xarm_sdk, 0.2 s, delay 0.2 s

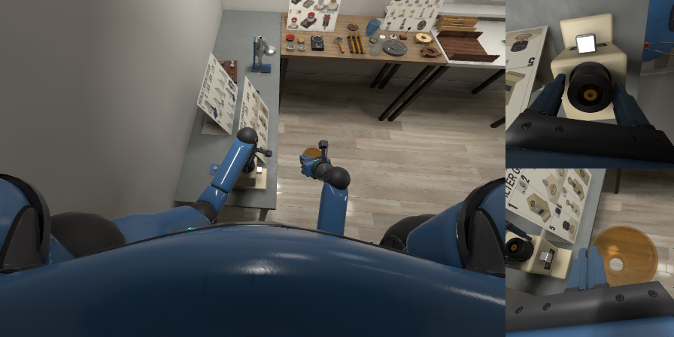R 451 -209 309, 68 19 -71, 27 -96 0, 4. L 481 23 197, 0 0 -100, -93 37 0, 72. Base. Camera 91 0 988, 42 0 -91, 1 -100 0
right.set_servo_cartesian([450.8, -209.2, 309.5, -179.7, -45.0, 15.4])
right.set_gripper_position(38)
left.set_servo_cartesian([480.9, 23.5, 197.1, -179.9, 0.2, -111.7])
left.set_gripper_position(647)
base.move(0.0, 0.0, 0.0)

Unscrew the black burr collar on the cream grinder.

right.set_servo_cartesian([450.8, -209.3, 309.7, -179.8, -45.1, 15.5])
right.set_gripper_position(36)
left.set_servo_cartesian([480.3, 23.4, 196.8, -179.9, 0.2, -161.5])
